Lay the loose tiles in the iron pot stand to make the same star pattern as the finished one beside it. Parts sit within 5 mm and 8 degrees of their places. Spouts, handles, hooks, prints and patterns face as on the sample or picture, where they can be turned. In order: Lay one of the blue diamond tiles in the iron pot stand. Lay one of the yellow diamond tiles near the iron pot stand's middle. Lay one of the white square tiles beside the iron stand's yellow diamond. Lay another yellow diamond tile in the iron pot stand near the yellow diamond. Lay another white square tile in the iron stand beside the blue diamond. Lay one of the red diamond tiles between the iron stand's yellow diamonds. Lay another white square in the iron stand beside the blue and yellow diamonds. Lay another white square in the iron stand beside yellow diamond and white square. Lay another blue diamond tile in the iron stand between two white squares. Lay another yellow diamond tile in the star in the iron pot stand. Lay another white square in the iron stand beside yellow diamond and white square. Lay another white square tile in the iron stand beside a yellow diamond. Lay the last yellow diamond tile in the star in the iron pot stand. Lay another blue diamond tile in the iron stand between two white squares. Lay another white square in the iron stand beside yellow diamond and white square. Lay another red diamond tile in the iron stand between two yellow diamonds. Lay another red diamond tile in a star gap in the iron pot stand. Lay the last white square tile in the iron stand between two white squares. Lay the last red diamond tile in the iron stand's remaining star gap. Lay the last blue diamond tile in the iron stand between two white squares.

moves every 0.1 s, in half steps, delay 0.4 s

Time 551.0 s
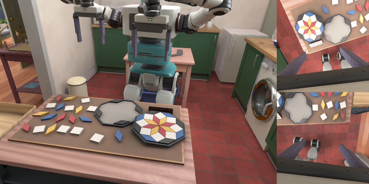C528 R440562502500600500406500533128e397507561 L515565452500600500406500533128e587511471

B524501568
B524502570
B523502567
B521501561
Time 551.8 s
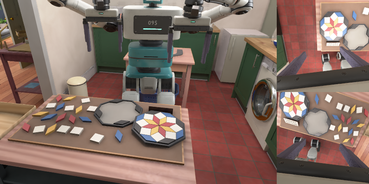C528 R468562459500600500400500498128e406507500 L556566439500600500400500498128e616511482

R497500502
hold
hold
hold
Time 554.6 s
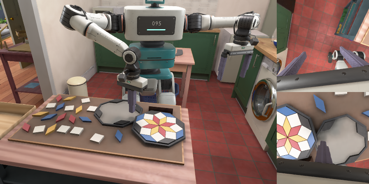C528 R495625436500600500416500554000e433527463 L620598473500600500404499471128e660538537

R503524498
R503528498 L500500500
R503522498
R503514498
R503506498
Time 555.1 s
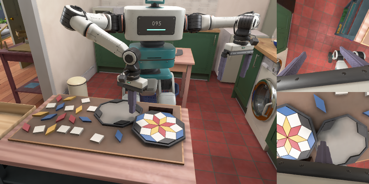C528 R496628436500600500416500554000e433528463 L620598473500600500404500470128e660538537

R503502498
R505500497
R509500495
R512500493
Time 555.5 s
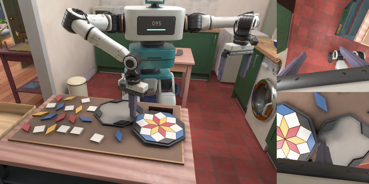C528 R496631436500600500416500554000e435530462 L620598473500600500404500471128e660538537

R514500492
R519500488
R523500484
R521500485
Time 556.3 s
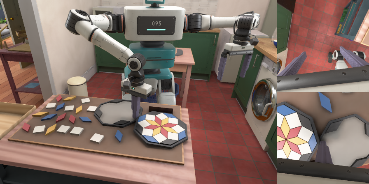C528 R500631433499600501416498555000e439531460 L620598473500600500404500471128e660538537

R510494494
R505490497
R503480498
R503472498
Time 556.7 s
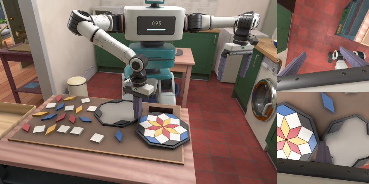C528 R502631432498600501416498555000e441532459 L620598473500600500404500470128e660538537

R502482499
hold
R500500500
hold
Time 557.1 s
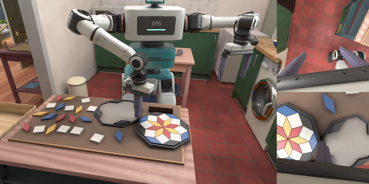C528 R502628432500600501416499554000e440530460 L620598473500600500404500470128e660538537

hold
R499496498
R498494497499498498538
R492492486499494498500
R481492472500488500500
R463494443501478502500
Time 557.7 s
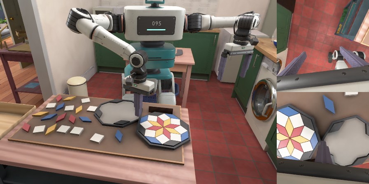C528 R502627432500600500416500554000e439529460 L620598473500600500404500470128e660538537

R445498419500470500500
R439502408500466500500
R441504412498466501500
R456504428498472501500
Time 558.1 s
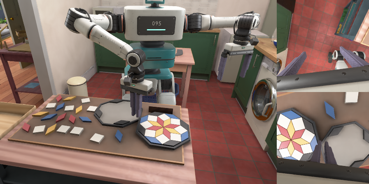C528 R498625425500600500411500546034e438530461 L620598473500600500404499470128e660538537

R469504449498480501500
R482504471498488501500
R492502486498494501500
R497500495
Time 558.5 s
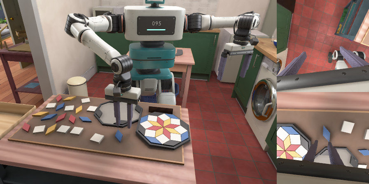C528 R485626407500600500403500524038e438536460 L620598473500600500404500471128e660538537

Re501492502
hold
R502498499500500500500
hold
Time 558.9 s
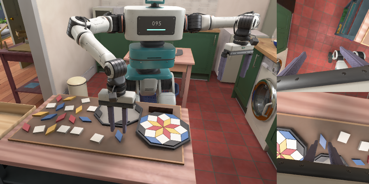C528 R483626402500600500402500518038e439537459 L620598473500600500404500470128e660538537

hold
R501522502
R501540502
R498534501
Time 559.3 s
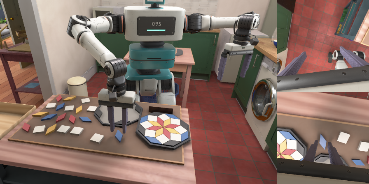C528 R483626402500600500402500518038e439536459 L620598473500600500404499470128e660538537

R498518501
R500508500
hold
hold
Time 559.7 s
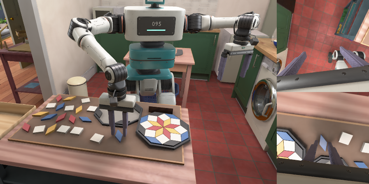C528 R483632403500600500402500518038e440539459 L620598473500600500404500470128e660538537

R500498500500500500485
hold
R500500500
hold
hold
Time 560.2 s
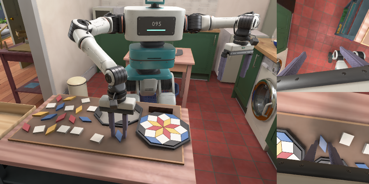C528 R483633403500600500402500518038e440540459 L620598473500600500404500471128e660538537

hold
R500490500
R498478501
R495470510500506500500
R490472525500512500500
R479478550500522500500
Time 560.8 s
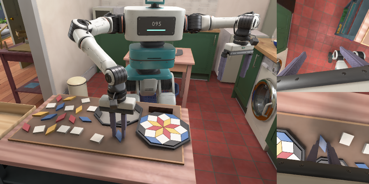C528 R483633403500600500402500518028e440540459 L620598473500600500404500470128e660538537

R468484571502530499500
R462492587502532499500e428472539
R460498595502534499500e428472547
R458500596503534501500
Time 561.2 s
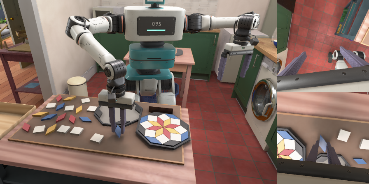C528 R481627407500600499403500524028e433535462 L620598473500600500404499470128e660538537

R458502596503534501500
R459504598503532501500e433510555
R460504595502532499500e431520563
R463508589500534500500e440520563
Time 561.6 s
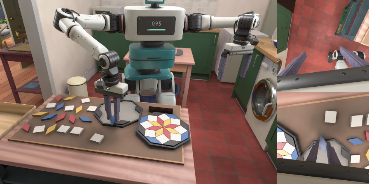C528 R473626426501600499412501548028e417529472 L620598473499600500404499471128e660538537

R467510579501534502500e452524555
R474508561503528501500e463528546
R481508542503520501500e474524535
R489506523503512501500e488512519 Le500494500
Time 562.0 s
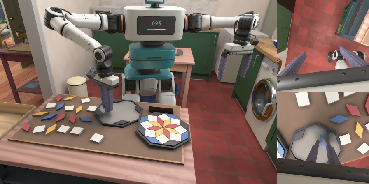C528 R464626447501600499427501568028e402532486 L620598473499600500404499470128e660538537

R495502510
R498502504
R499502503500500500500
hold
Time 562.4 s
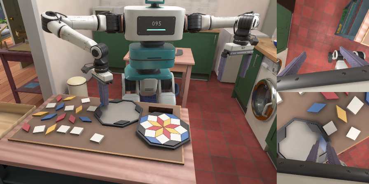C528 R459628459500600500441500581028e396537494 L620598473500600500404500470128e660537537

hold
R499502498
hold
R500504500
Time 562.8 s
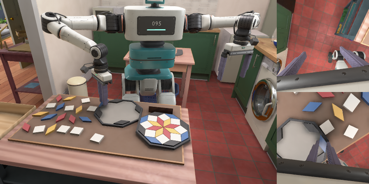C528 R458628460500600500442500581028e396537494 L620598473500600500404500471128e660537537

R500506500
R500508500
R500508500
R500508500
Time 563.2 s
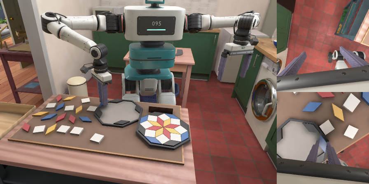C528 R458629459500600500442500581028e396537494 L620598473500600500404500471128e660537537

R500506500
R500504500
R500504500500500500510
R500502500500500500506
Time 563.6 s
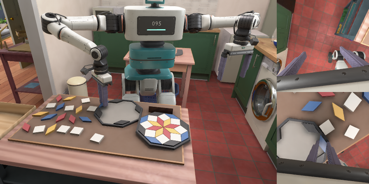C528 R458631459500600500442500581028e396538493 L620598473500600500404500470128e660537537

hold
R500500500
hold
hold
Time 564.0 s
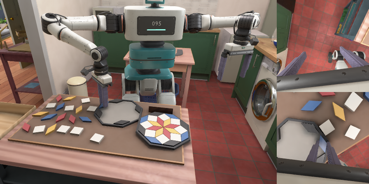C528 R458632459500600500442500581028e396538493 L620598473500600500404500470128e660537537

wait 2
R500490500
R498480501498500501504
R488474503498502501500
R472474508500506500500
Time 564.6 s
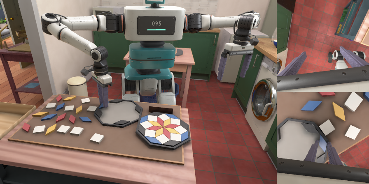C528 R458632459500600500442500581034e396538493 L620598473500600500404500470128e660537537

R448480518500512500500
R422488527500516500500
R407494531500518500500
R399498534500518500500
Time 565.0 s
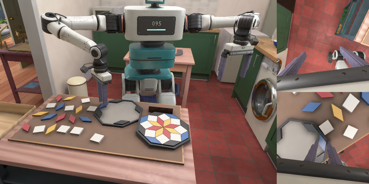C528 R456627460500600499443500582038e394538498 L620598473500600500404499470128e660537537

R397504535501518502500
R396508533501518502500e498542607
R404512531501518502500
R416514528501518502500
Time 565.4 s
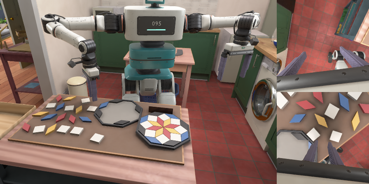C528 R439625466501600499453501588038e386544522 L620598473499600500404499470128e660537537

R435512524501516502500
R453512515501512502500
R472508508
R486504504
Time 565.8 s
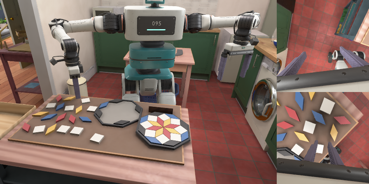C528 R417627473501600499466501594038e386552543 L620598473499600500404499470128e660537537

hold
R500500500500502500500
hold
R500500500
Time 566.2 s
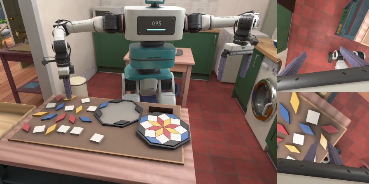C528 R408629476500600500473500596038e387553548 L620598473500600500404500470128e660537537

R500502500
R500510500
R500518500
R500522500e500506500
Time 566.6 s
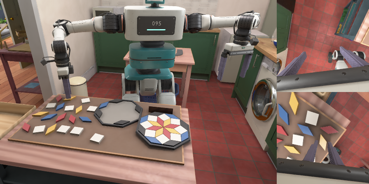C528 R408629476500600500474500596038e387553548 L620598473500600500404500470128e660537537

R500518500
R500510500
hold
hold
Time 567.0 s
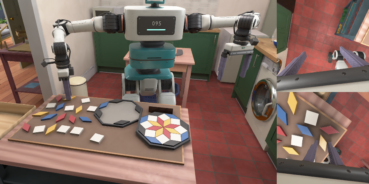C528 R408632476500600500474500596038e387553548 L620598473500600500404500471128e660537537

R500500500500500500485
hold
hold
hold
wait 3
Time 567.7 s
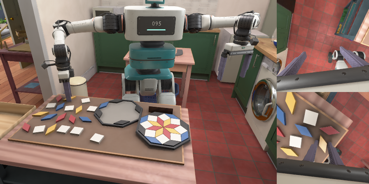C528 R408634476500600500474500596038e387553547 L620598473500600500404500470128e660537537

hold
R500488500
R502478499
R513472494498498501500
R527472486500494500500
R548478471500490500500
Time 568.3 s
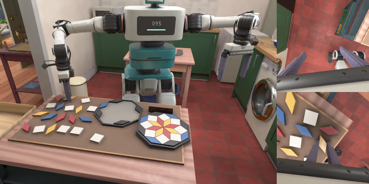C528 R408633476500600500474500596028e387553548 L620598473500600500404500470128e660537537

R568486458500488500500
R583494451500488500500
R591498449500488500500
R594500447499486498500
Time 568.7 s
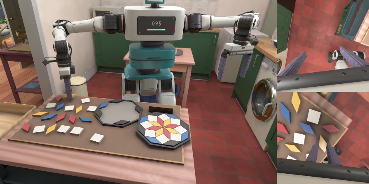C528 R412627474500600500471500596028e386551542 L620598473500600500404500470128e660537537

R594500447501486497500
R593500445499488498500e537458384
R593500445499488498500
R592500443499486498500
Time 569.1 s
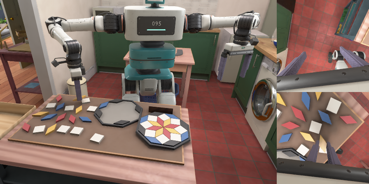C528 R431626463499600500462500592028e387543518 L620598473500600500404500470128e660537537

R591504446499486498500
R585506450499488498500
R574508457499488498500
R559508466499488498500
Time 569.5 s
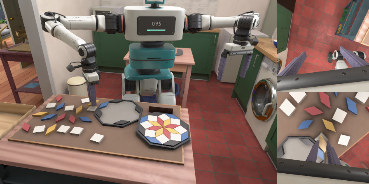C528 R451626451499600500453500588028e397535492 L620598473500600500404500471128e660537537

R541506475499492498500
R524504485497496499500
R512502493
hold
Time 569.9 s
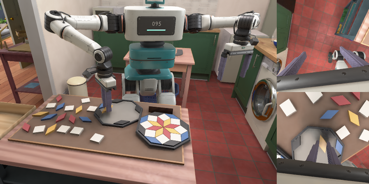C528 R469628441500600500444500583028e410534477 L620598473500600500404500471128e660537537

hold
hold
R500502500
R497504499500498500500
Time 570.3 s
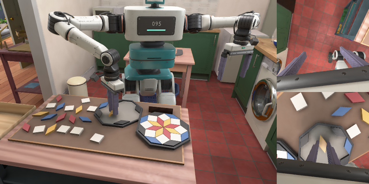C528 R474629438500600499442501581028e413534474 L620598473500600500404500471128e660537537

R497506499
R500508500
R501508502
R500508500
R500508500
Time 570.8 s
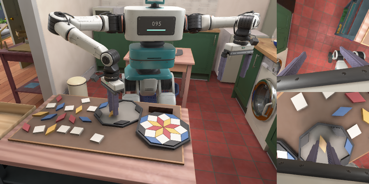C528 R473629438500600499441501581028e413535474 L620598473500600500404500470128e660537537

R500508500e505494497
R500506500e505494497
R500504500500500500510e503500498
R500504500501500502506e501506497
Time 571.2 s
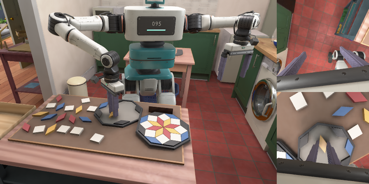C528 R473631438500600499441501581028e413536474 L620598473500600500404500470128e660537537

Re500502500
hold
hold
R500500500
